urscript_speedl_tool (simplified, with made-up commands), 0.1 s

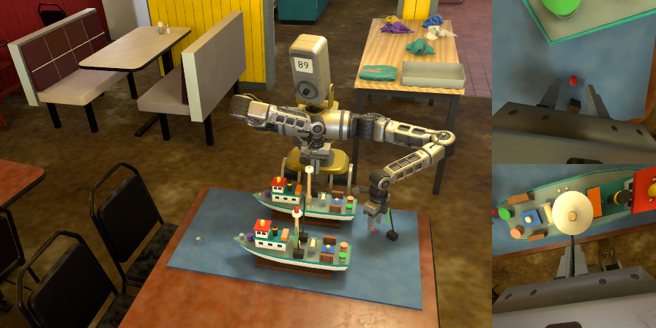R 214 1016 1484, 0 100 0, -96 0 27, 5. L 422 1161 1310, 0 100 0, 70 0 72, 47. Base. Camera 1212, -4 55 84, 100 6 0

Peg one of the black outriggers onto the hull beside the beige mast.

right: speedl(in_tool([0.000, 0.000, 0.000, 0.00, 0.00, 0.00]), a=5)
right: rq_move(209)
left: speedl(in_tool([0.000, -0.005, 0.071, 0.00, 0.00, 0.00]), a=5)
left: rq_move(168)
set_base([0.000, 0.000, 0.00])
